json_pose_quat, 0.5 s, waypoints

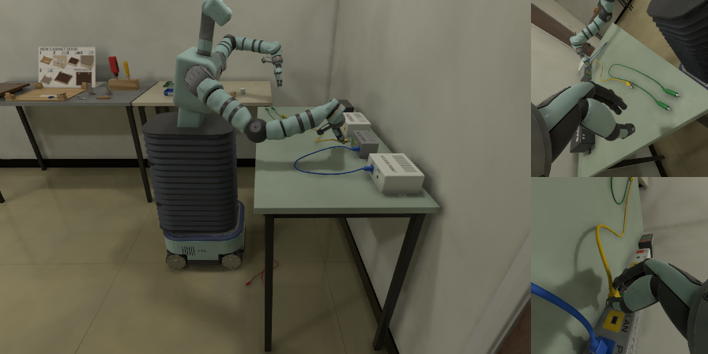R 674 -280 847, 51 1 -86, 1 100 1, 10, tips 13 26 105, 20 49 105, 6 48 104. L 440 347 941, 10 1 -99, -15 99 -1, 26, tips 13 -20 104, 20 -59 106, 6 -59 105. Base. Camera 327 -1455 1343, 2 87 -50, 100 -2 0
{"right": {"position": [0.674, -0.280, 0.847], "rotation": [0.262, 0.004, 0.965, 0.005], "gripper": 0.010, "thumb": [0.013, 0.026, 0.105], "index": [0.020, 0.049, 0.105], "middle": [0.006, 0.048, 0.104]}, "left": {"position": [0.440, 0.347, 0.941], "rotation": [0.052, -0.074, 0.996, 0.001], "gripper": 0.026, "thumb": [0.013, -0.020, 0.104], "index": [0.020, -0.059, 0.106], "middle": [0.006, -0.059, 0.105]}, "base": [0.000, 0.000, 0.000]}

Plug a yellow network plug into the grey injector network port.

{"right": {"position": [0.692, -0.291, 0.836], "rotation": [0.262, 0.000, 0.965, 0.011], "gripper": 0.000, "thumb": [0.015, 0.043, 0.099], "index": [0.018, 0.042, 0.103], "middle": [0.005, 0.040, 0.100]}, "left": {"position": [0.440, 0.347, 0.940], "thumb": [0.013, -0.019, 0.105]}}
